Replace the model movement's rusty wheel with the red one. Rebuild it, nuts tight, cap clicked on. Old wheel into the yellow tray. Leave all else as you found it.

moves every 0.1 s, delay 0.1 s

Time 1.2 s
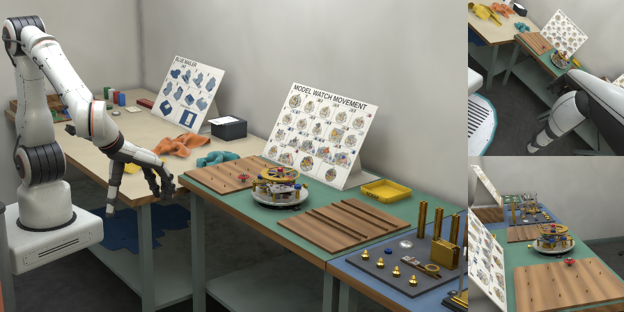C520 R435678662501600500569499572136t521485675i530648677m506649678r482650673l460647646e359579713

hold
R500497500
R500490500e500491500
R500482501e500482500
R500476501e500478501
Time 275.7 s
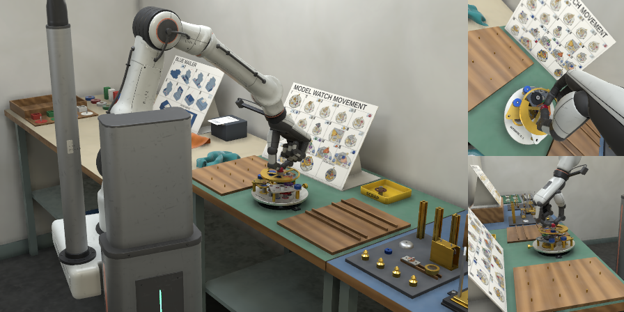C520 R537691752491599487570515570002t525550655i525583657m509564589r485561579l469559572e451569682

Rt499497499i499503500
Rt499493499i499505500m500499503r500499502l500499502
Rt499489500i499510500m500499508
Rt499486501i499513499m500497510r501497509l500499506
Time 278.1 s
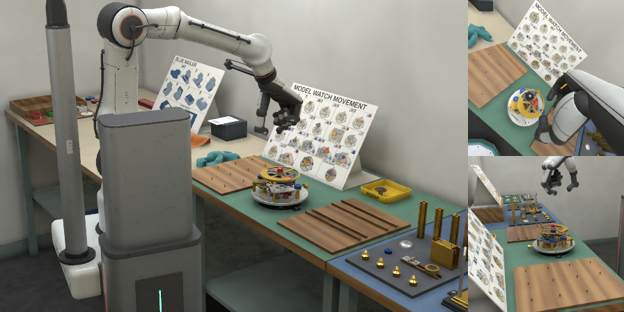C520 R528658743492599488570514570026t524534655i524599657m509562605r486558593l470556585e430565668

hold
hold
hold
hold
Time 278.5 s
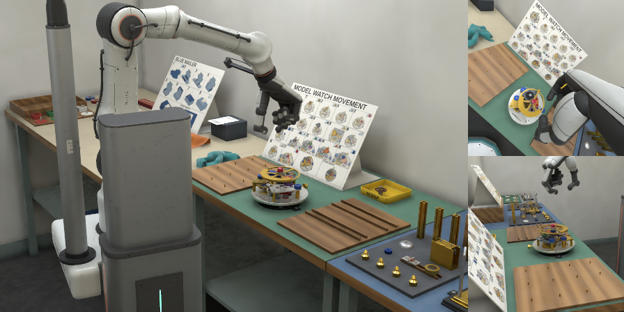C520 R528658743491599488570515570026t524534655i524599657m509562605r486558593l470556585e431565668

hold
hold
hold
hold
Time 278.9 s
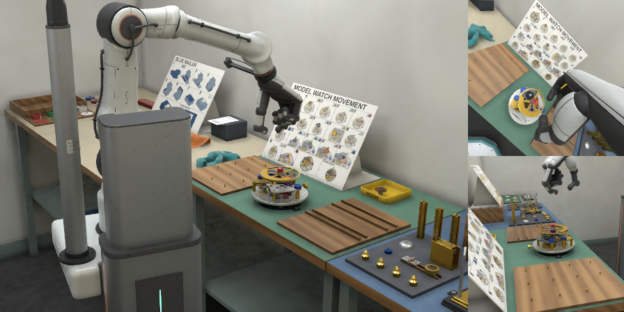C520 R528658743491599488570515570026t524534655i524599657m509562605r486558593l470556585e431565668

hold
hold
hold
hold
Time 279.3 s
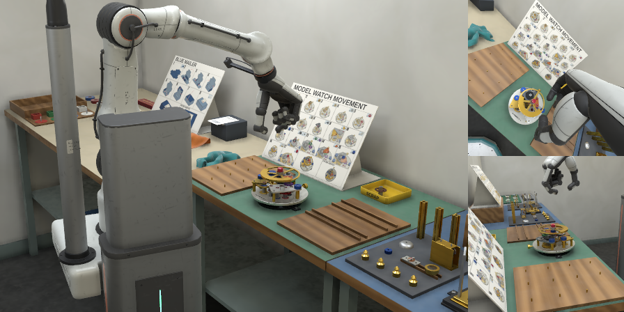C520 R528658743491599488570515570026t524534655i524599657m509562605r486558593l470556585e431565668

done
